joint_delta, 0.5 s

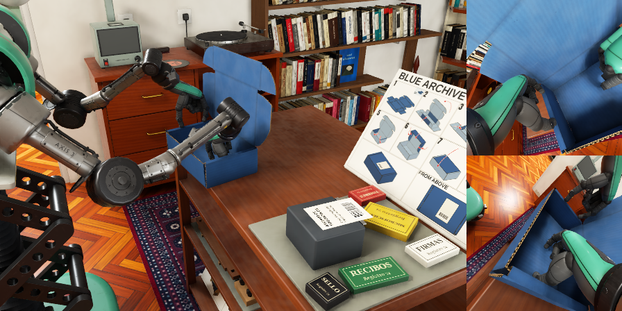R joints 49 17 -28 76 64 -85 -74, 568 -85 747, 14 2 -99, -10 100 1, 41, tips 16 9 123, 15 87 125, 6 43 74, -10 40 66, -22 39 60. L joints 41 14 -31 107 5 -95 38, 559 93 819, 0 -1 -100, -99 -11 0, 42, tips 15 -7 124, 14 -85 125, 6 -43 74, -10 -40 66, -21 -39 60. Torso joints 182. Base. Camera 188 -1024 1298, 37 81 -46, 91 -42 -2

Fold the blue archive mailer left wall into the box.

R518501506522506473525518t501484498i502506500m500500500r499500500l501500500 L499497498479507499497504t501501501i502494501m500500500r500500499l500500500 T499 B500500500
